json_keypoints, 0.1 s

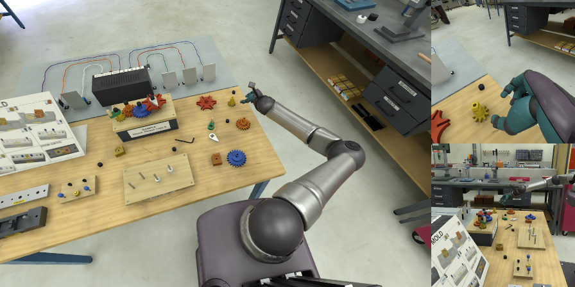R 727 -142 91, 50 50 -71, 70 -72 -1, 22, tips 15 21 125, 15 73 125, 6 43 74, -10 40 66, -22 39 59. Base. Camera 11 140 837, 53 -9 -85, -17 -99 0
{"arm": {"points": [667.2, -201.4, 176.5, 712.2, -126.8, 91.4, 741.6, -156.8, 90.9], "thumb": [15.4, 21.0, 124.5], "index": [15.4, 73.0, 125.5], "middle": [6.1, 43.1, 73.9], "ring": [-9.9, 40.3, 65.8], "little": [-21.7, 39.4, 59.2]}, "base": [0.0, 0.0, 0.000]}

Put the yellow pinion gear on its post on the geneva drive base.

{"arm": {"points": [651.2, -173.8, 177.9, 711.2, -110.7, 92.8, 733.8, -146.4, 92.7], "thumb": [15.4, 21.2, 124.5], "index": [15.4, 72.7, 125.4], "middle": [6.1, 43.2, 74.1], "ring": [-10.0, 40.3, 65.9], "little": [-21.3, 39.4, 58.5]}, "base": [0.0, -0.1, 0.000]}
